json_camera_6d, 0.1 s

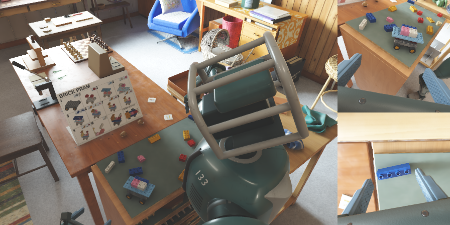R 144 11 1554, 0 77 64, 74 42 -52, 75. L -273 386 959, 37 -18 91, 91 25 -32, 110. Base. Camera 1055, -1 -77 -64
{"right": {"position": [0.144, 0.011, 1.554], "rotation": [0.668, -0.477, 0.571, 0.744, 0.425, -0.516], "gripper": 0.075}, "left": {"position": [-0.273, 0.386, 0.959], "rotation": [0.174, -0.951, -0.255, 0.914, 0.252, -0.318], "gripper": 0.110}, "base": [0.000, 0.000, 0.000]}

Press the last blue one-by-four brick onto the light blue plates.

{"right": {"position": [0.144, 0.014, 1.556], "rotation": [0.669, -0.476, 0.571, 0.743, 0.425, -0.516], "gripper": 0.075}, "left": {"position": [-0.273, 0.386, 0.959], "rotation": [0.174, -0.951, -0.255, 0.914, 0.252, -0.318], "gripper": 0.110}, "base": [0.000, 0.000, 0.000]}
